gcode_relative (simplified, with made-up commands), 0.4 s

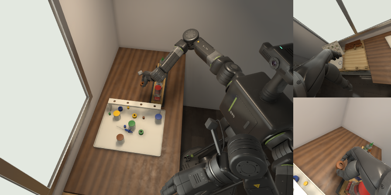R 391 -523 162, 34 -6 -94, -18 -98 0, 14, tips 16 27 124, 16 67 125, 6 45 62, -10 42 56, -22 42 51. L 479 234 560, 0 0 -100, -100 0 0, 96, tips 15 12 123, 21 -106 124, 4 -106 125, -13 -107 122, -28 -104 102. Base. Camera 618 339 1154, -17 -59 -79, -96 28 0

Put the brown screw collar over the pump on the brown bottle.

T1 G91 G1 X-72.0 Y-60.9 Z4.2 A0.0 B0.2 C-10.5 S0.1
T2 G91 G1 X-0.7 Y-0.3 Z0.3
